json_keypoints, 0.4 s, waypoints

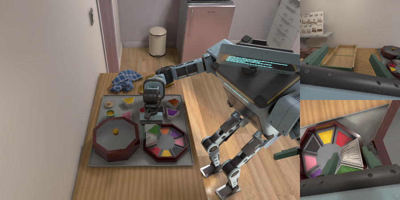R 620 -65 65, 21 43 -88, 90 -44 0, 64. L 430 453 388, 97 -25 -7, -26 -92 -30, 110. Base. Camera 954 577 970, -34 -66 -67, -89 45 0
{"right": {"points": [594.6, -116.4, 171.0, 582.0, -46.8, 65.4, 657.2, -83.3, 65.4]}, "left": {"points": [314.0, 482.6, 395.9, 413.2, 393.1, 368.2, 446.6, 512.6, 406.9]}, "base": [0.0, 0.0, 0.000]}

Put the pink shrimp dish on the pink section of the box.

{"right": {"points": [603.9, -173.5, 205.1, 591.3, -104.1, 99.4, 666.5, -140.5, 99.6]}, "left": {"points": [313.8, 482.6, 396.0, 413.1, 393.2, 368.2, 446.5, 512.7, 407.0]}, "base": [-0.2, -0.1, 0.000]}
